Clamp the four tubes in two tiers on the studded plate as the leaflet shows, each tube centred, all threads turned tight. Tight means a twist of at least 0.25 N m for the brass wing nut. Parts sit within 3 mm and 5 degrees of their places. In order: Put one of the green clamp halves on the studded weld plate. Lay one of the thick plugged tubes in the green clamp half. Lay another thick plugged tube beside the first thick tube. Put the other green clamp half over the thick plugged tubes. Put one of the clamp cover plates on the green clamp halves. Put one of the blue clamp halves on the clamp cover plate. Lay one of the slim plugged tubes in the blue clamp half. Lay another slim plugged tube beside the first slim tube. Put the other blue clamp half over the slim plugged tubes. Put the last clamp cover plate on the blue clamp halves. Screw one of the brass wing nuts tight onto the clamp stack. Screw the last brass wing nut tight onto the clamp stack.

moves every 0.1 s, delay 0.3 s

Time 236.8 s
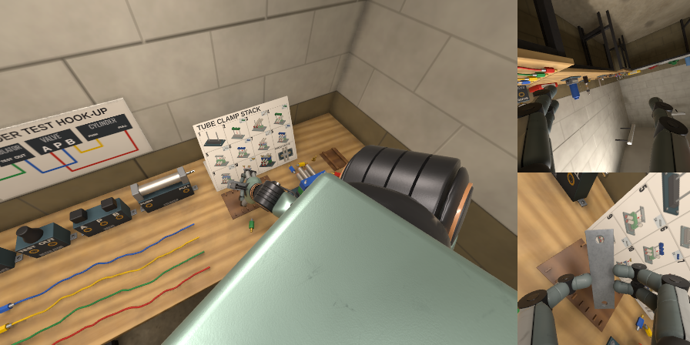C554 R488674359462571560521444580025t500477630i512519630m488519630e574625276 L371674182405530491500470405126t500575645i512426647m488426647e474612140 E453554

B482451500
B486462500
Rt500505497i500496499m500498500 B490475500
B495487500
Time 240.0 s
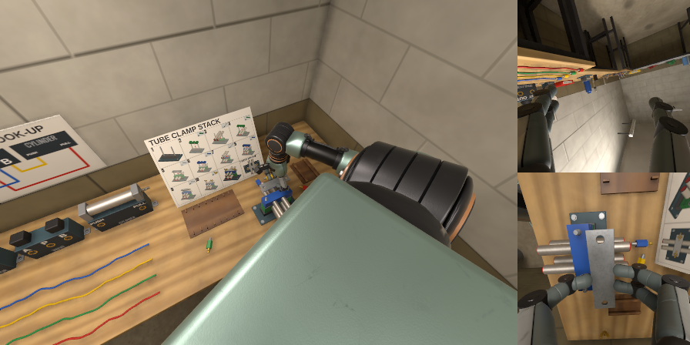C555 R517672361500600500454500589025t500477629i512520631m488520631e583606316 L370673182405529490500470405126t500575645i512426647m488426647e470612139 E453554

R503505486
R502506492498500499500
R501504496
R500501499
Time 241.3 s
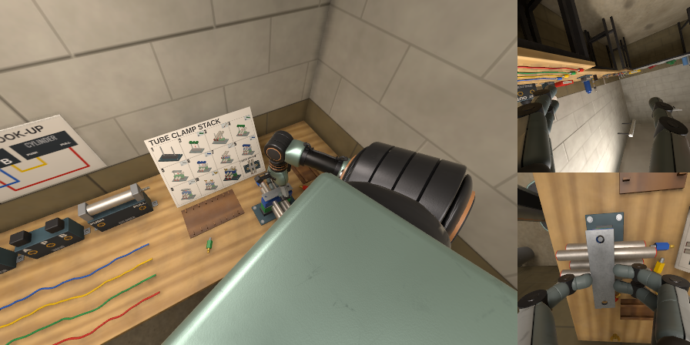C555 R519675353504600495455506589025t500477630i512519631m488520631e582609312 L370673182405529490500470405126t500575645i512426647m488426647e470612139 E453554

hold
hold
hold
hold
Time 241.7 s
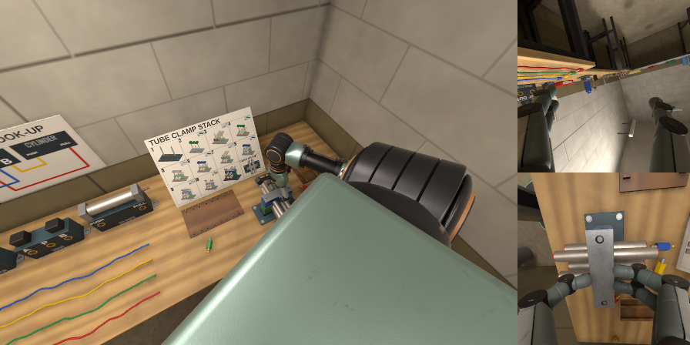C555 R519677353504600496455506589025t500477630i512519630m488519630e582610311 L370673182405529490500470405126t500575645i512426647m488426647e470612139 E453554

hold
R500498499
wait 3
R501502499
R501505499
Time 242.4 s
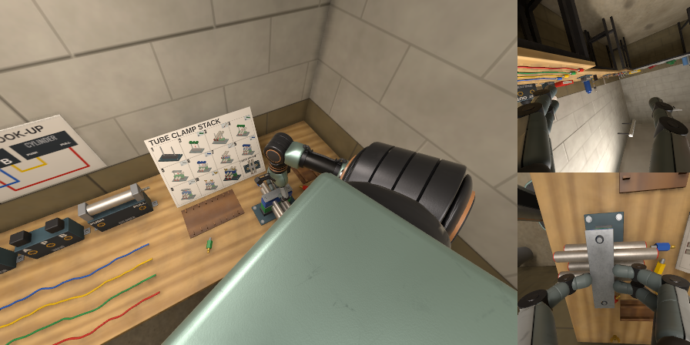C555 R519677353504600496455506589025t500477630i512519630m488519630e582610311 L370673182405529490500470405126t500575645i512426647m488426647e470612139 E453554

R501506499499500501500
R500505500
hold
hold
R500499499
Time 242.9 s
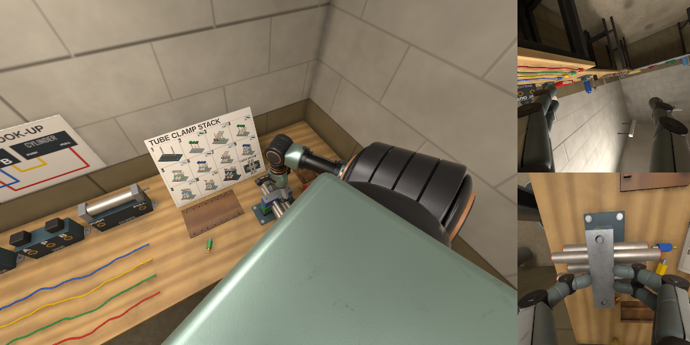C555 R519679353504600495455506589025t500477630i512519630m488519630e582611310 L370673182405529490500470405126t500575645i512426647m488426647e470612139 E453554

hold
R500500499t500504498i500497499m500499500
Rt500501499i500499500
Rt500499500i500501500m500501500
Rt500498500i500502500m500502500
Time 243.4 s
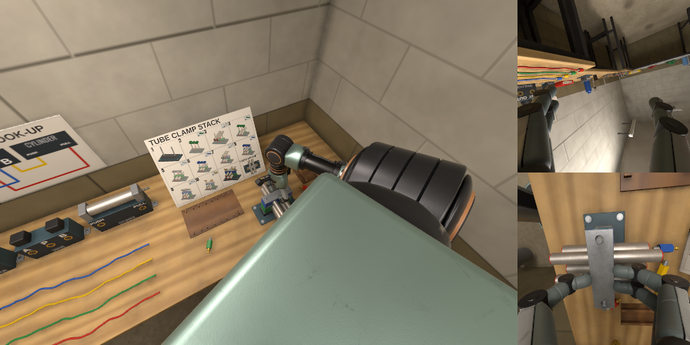C555 R519679353503600495455506589025t500476630i512519630m488519630e581611310 L370673182405529490500470405126t500575645i512426647m488426647e470612139 E453554

Rt500496500i500504500m500504500
Rt500494500i500507500m500507500
Ri500507500m500507500
Rt500497499
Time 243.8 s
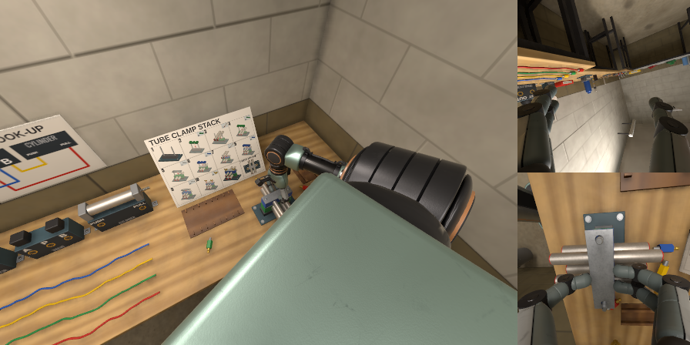C555 R519680353503600495455506589027t500475630i512520630m488520630e581611310 L370674182405529490500470405126t500575645i512426647m488426647e470612139 E453554

Rt500500499
hold
hold
hold
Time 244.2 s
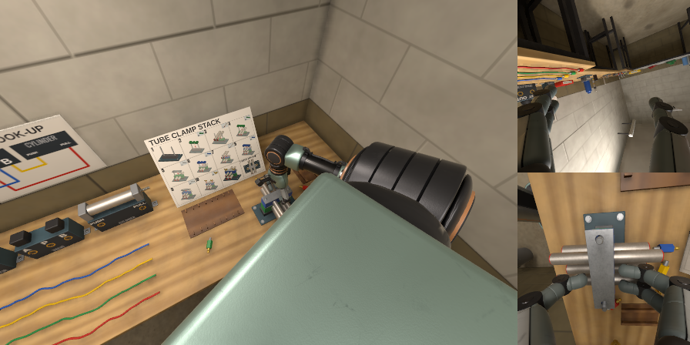C555 R519680353503600495455506589040t500470630i512527630m488527630e581611310 L370673182405529490500470405126t500575645i512426647m488426647e470612139 E453554

R500497500
R500489499
R500481499
R501478500
R501480500
R501488499
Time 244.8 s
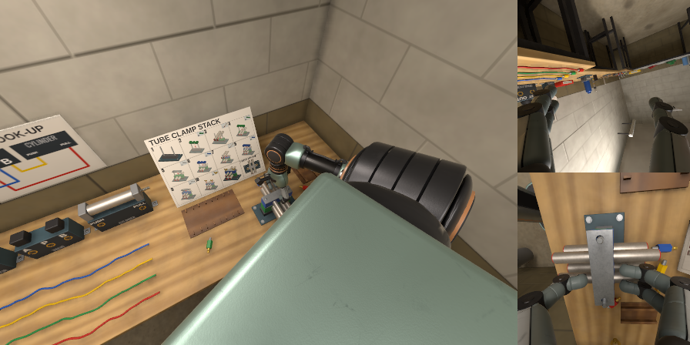C555 R519677353503600495455506589039t500471629i512527630m488528630e582610311 L370674182405529490500470405126t500575645i512426647m488426647e471612139 E453554

R500495499
hold
hold
Ri500501501m500501501
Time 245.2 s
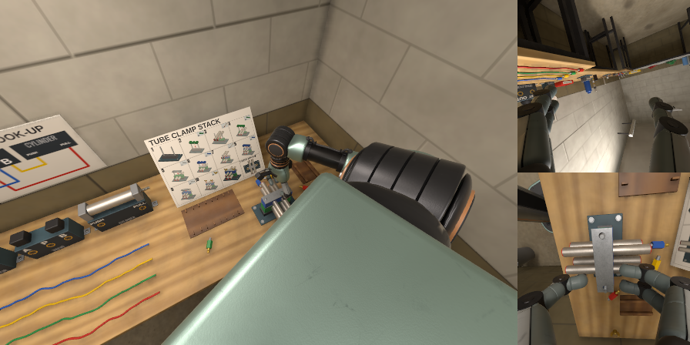C555 R519671353503600495455506589039t500471629i512527630m488528630e585604315 L370673182405529490500470405126t500575645i512426647m488426647e470612139 E453554

Rt500495506i500506506m500506506
Rt500486513i500520515m500520515
Rt500466517i500535516m500535516
Rt500460511i500539510m500538510
hold
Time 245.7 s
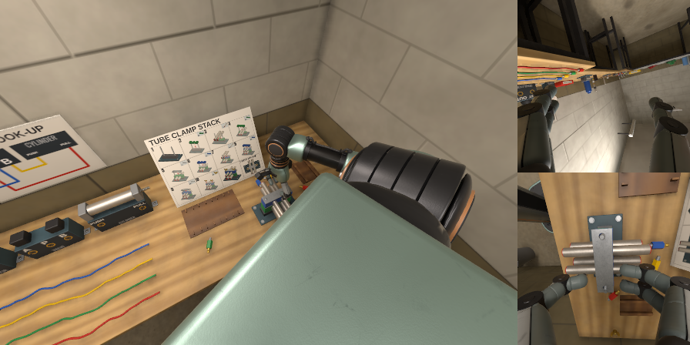C555 R519671353503600495455506589042t500470630i512529632m488529632e585604315 L370673182405529490500470405126t500575645i512426647m488426647e470612139 E453554

Rt500484498i500513499m500513499
hold
hold
R506499512508497501500t500504500i500496500m500496500
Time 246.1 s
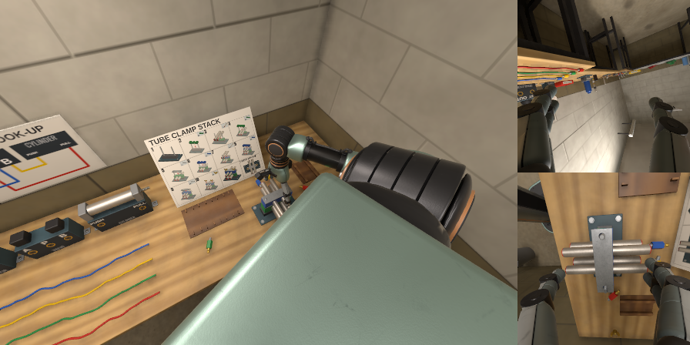C555 R519671353503600495455506589123t500430647i512570647m488570647e585604315 L370673182405529490500470405126t500575645i512426647m488426647e470612139 E453554

R512500526516493502500t500512500i500488500m500488500
R518501540524489502500t500512500m500488500
R521505547529486501500t500510499i500490499m500489499
R521512551531485500500t500507500i500490500m500489500
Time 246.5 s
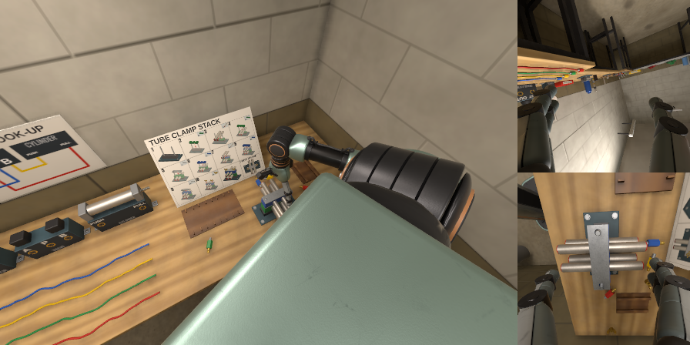C555 R521671356503600502452499588126t500428646i512571647m488571647e587603316 L370674182405529490500470405126t500575645i512426647m488426647e471612139 E453554

R520521548528486499500t500506500i500489500m500489500
R515525535520491498500t500492500i500488500m500488500
R510525521513495497500i500489500m500488500
R504516509506498498500i500489500m500488500
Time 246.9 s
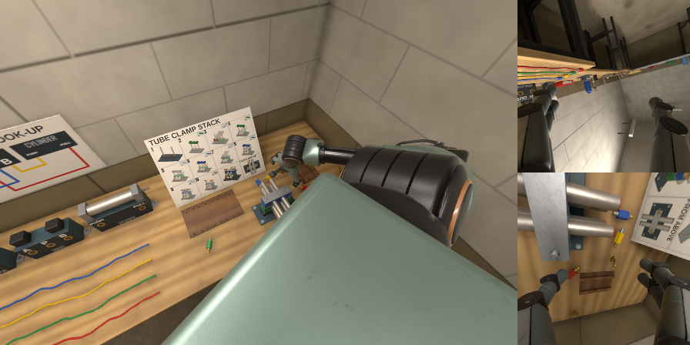C555 R528674376498592539437468571099t500441646i512557647m488556647e594593317 L369673182405529490500470405126t500575645i512426647m488426647e470612139 E453554

R501507503502499499500i500488500m500488500
Ri500488500m500488500
R500500499i500488500m500488500
Ri500488500m500488500
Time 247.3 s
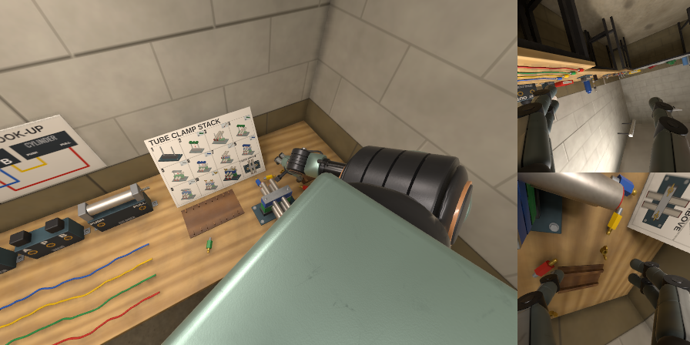C555 R532682385497585553431460561093t500432646i512544647m488542647e592602309 L370673182405529490500470405126t500575645i512426647m488426647e470612139 E453554

Ri500488500m500488500
Rt500506501i500499500m500499500
Rt500517500i500498499m500498499
Rt500514500i500495500m500496500
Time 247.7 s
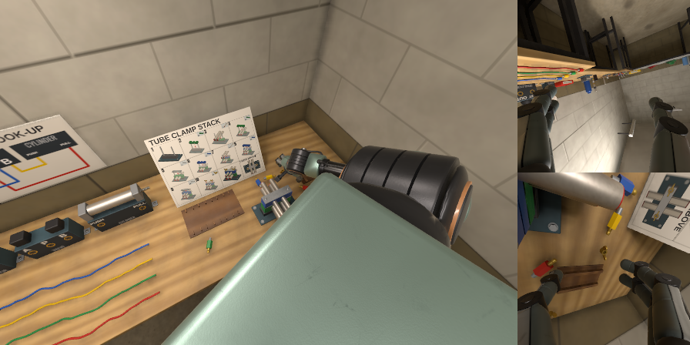C555 R532682385497585553431460560080t500431645i512530647m488528647e592602309 L369673182405529490500470405126t500575645i512426647m488426647e470612139 E453554

Rt500517499i500495500
Rt500516499i500495500
Rt500515500i500497500
R500500501499500500500t500512500
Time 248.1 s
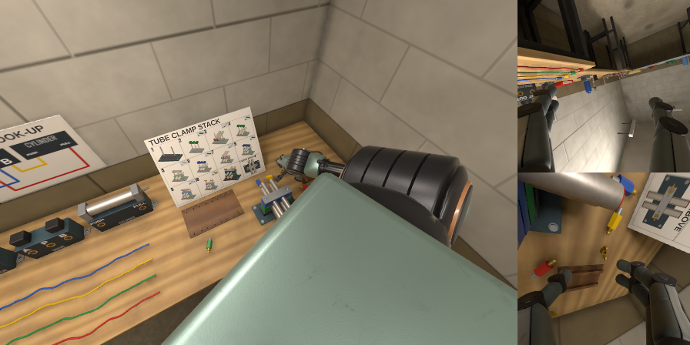C555 R532682385497585553431460561061t500446646i512525647m488524646e592602309 L370673182405529490500470405126t500575645i512426647m488426647e470612139 E453554

R500506507492500499500t500512500
R499513514485500499500t500512500
R497518520479500499500t500512500
R497521523475500498500t500502500i500499500m500499500
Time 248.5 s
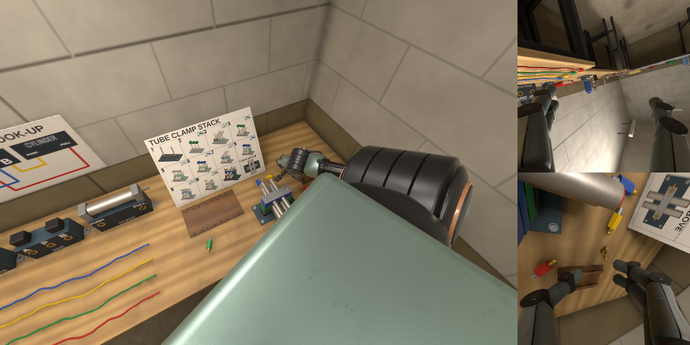C555 R532683385497586552431461561041t500462646i512521647m488521647e591603309 L369673182405529490500470405126t500575645i512426647m488426647e470612139 E453554

R497520522475500499500t500502499i500496499m500497499
R497519517480499499500t500505500i500499500m500500499
R498518513484499499500t500505499i500498499m500498499
R499518509487500499500t500507499i500497499m500497499
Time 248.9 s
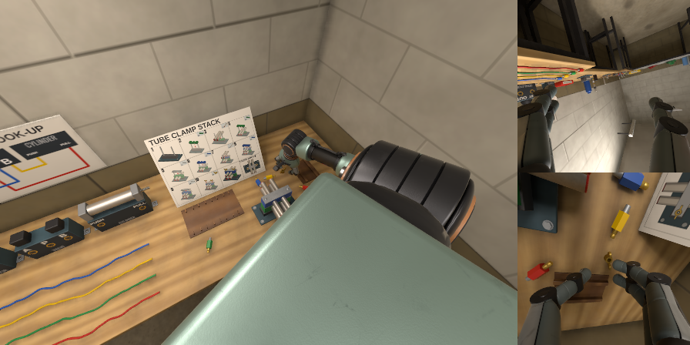C555 R531691393499597523431483570031t500473646i512520647m488520647e579608316 L369673182405529490500470405126t500575645i512426647m488426647e470612139 E453554

R499517504492500499500t500502500i500502500m500501500
R500516500t500502500i500500501m500500501
R501510499t500500501i500503501m500503501
hold
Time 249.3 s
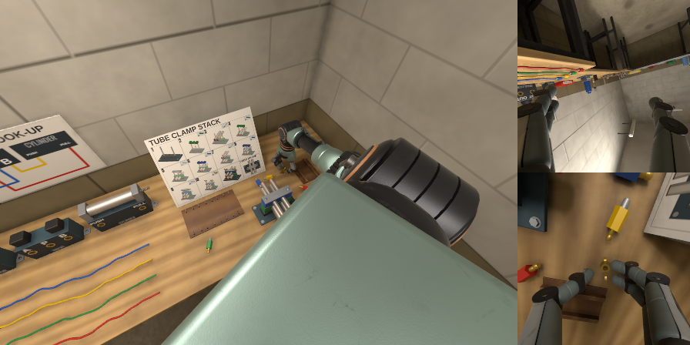C555 R530699397499600501430499572022t500478645i512517646m488518646e558612326 L370673181405529490500470405126t500575645i512426647m488426647e471612139 E453554

hold
hold
hold
hold
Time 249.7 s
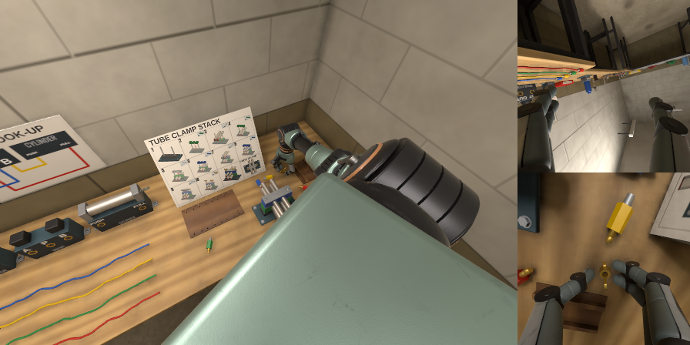C555 R530703397500600500430500572024t500479645i512520647m488520646e553612328 L370673181405529490500470405126t500575645i512426647m488426647e471612139 E453554

R501499500
hold
R501498500
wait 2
Rt500502500i500498500m500499500
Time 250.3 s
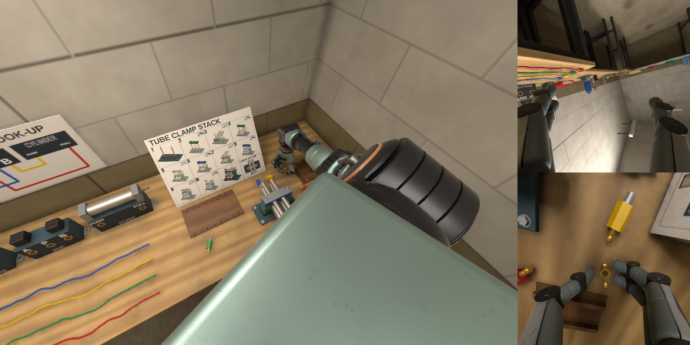C555 R531703398500600500430500572025t500479645i512520647m488521647e553612328 L370673181405529490500470405126t500575645i512426647m488426647e471612139 E453554

Rt500505500i500495500m500495500
Ri500495500
Rt500505500i500495500m500495500
Rt500505500i500495500m500495500
Rt500505500i500495500m500495500
Rt500505500i500495500m500495500
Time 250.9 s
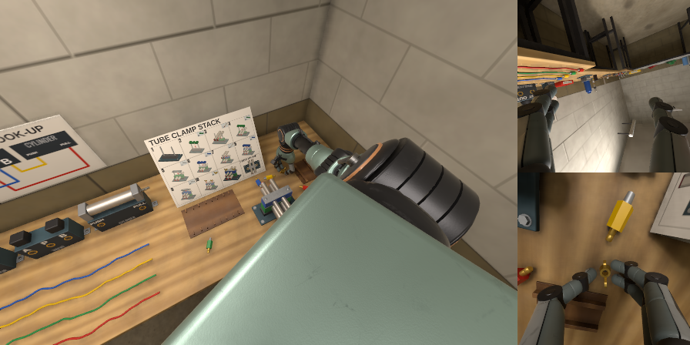C555 R531702398500600500430500572018t500482645i512517647m488517647e553612328 L370673181405529490500470405126t500575645i512426647m488426647e471612139 E453554

Rt500505500i500494500m500495500
Rt500501500i500499500m500499500
Rt500506497i500495498m500496498
Rt500511495i500492496m500493497
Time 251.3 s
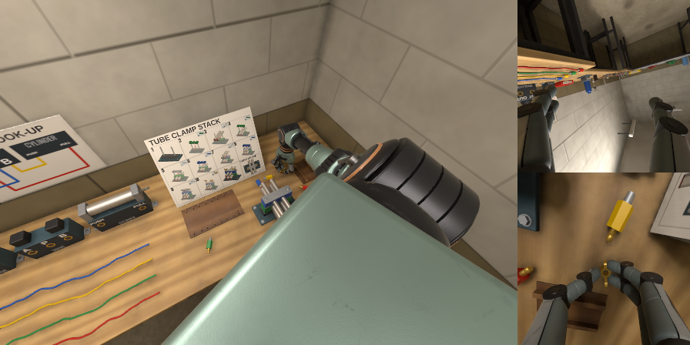C555 R531702398500600500430500572008t500487646i512512647m488512647e553612328 L370673181405529490500470405126t500575645i512426647m488426647e471612139 E453554

Rt500514493i500489495m500490495
Rt500513494
R500493499m500490496
R500483499
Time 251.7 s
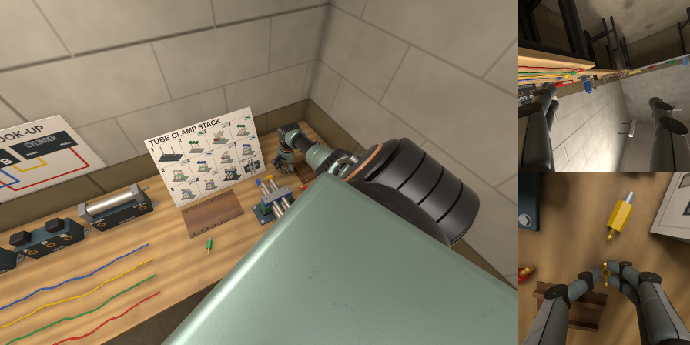C555 R531702398500600500430500572006t500488646i512511647m488511647e553612328 L370674181405529490500470405126t500575645i512426647m488426647e471612139 E453554

R500474496504498501500
R498470490508495502500
R496470485511493502500
R493472480515490501500
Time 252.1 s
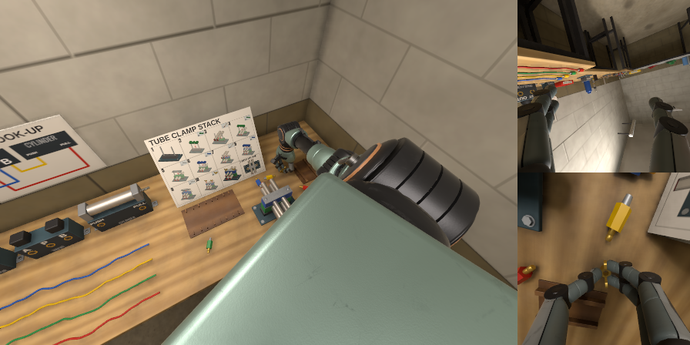C555 R531700398500600500430500572004t500489645i512511647m488511646e555611328 L370674181405529490500470405126t500575645i512426647m488426647e471612139 E453554

R490475476518488501500
R487476471521485501500
R483473466523482499500
R479470458521478497500
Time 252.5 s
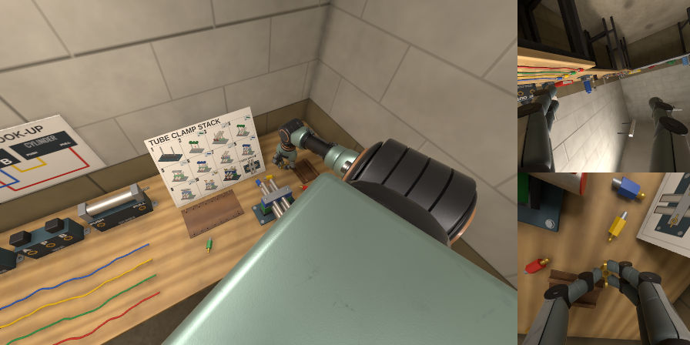C555 R529688393498599516424488564004t500489645i512511647m488511646e573609321 L369673181405529490500470405126t500575645i512426647m488426647e470612139 E453554

R475469452511475493500
R474473451499474489500
R476481457487476487500
R479488465479479488500
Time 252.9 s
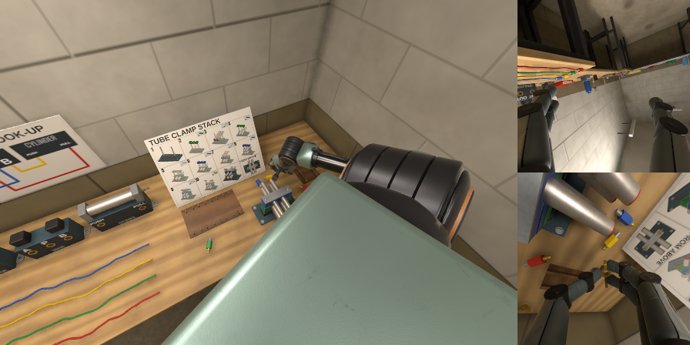C555 R522678381492590543411475538004t500489645i512511647m488511646e589603312 L369673182405529490500470405126t500575645i512426647m488426647e470612139 E453554

R482491470475481490500
R485494475476483492500
R488496480480487494500
R492497486486491497500
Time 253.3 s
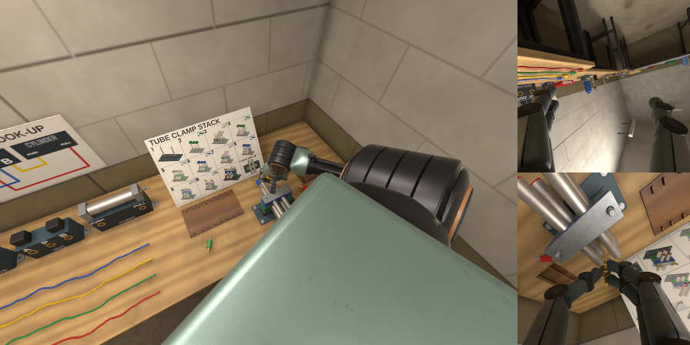C555 R513669363494595530401491507004t500489645i512511647m488511646e587607310 L370674182405529490500470405126t500575645i512426647m488426647e470612140 E453554

R496497492
hold
hold
R501500500500500500500
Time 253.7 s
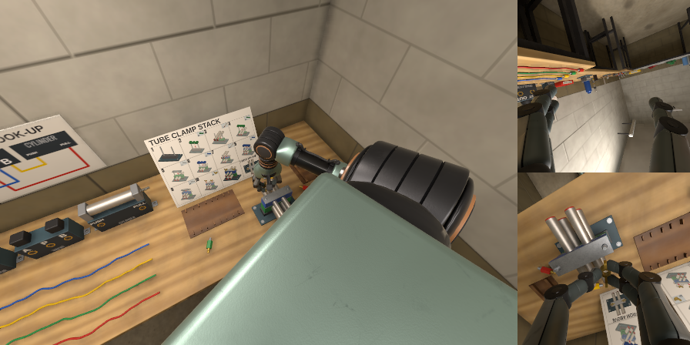C555 R509668354499600502401500489004t500489645i512511647m488511646e577613311 L370674181405529490500470405126t500575645i512426647m488426647e471612139 E453554

R500500500
hold
R500499498
R501500493
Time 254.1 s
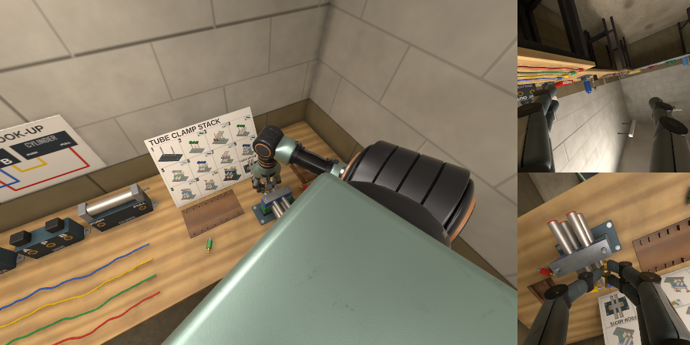C555 R508668353499600500401499488004t500489645i512511647m488511646e576614311 L370673182405529490500470405126t500575645i512426647m488426647e470612139 E453554

R502502488
R503503485
R503505487499500499500
R502506491
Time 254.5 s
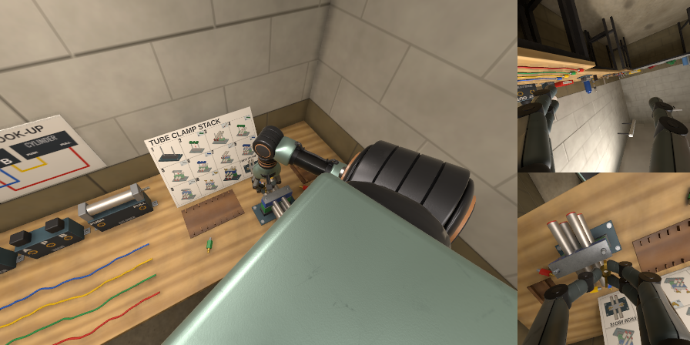C555 R508668352500600500401500488004t500489645i512511647m488511646e576614311 L370674182405529490500470405126t500575645i512426647m488426647e471612139 E453554

R500506496
hold
hold
hold
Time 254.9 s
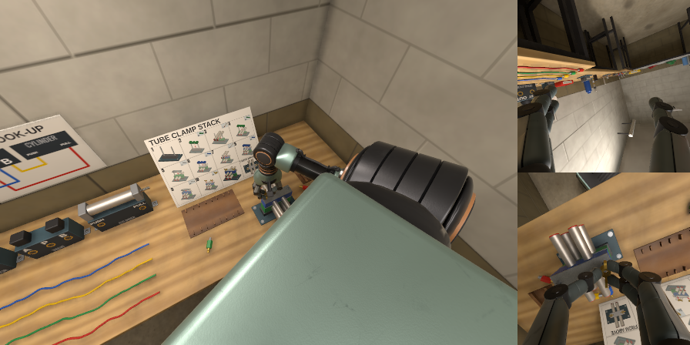C555 R509670347500600499401500488004t500489645i512511647m488511646e577615307 L369673182405529490500470405126t500575645i512426647m488426647e470612139 E453554

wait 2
R501501500501500501500
R501502500
R501503499
R501503499
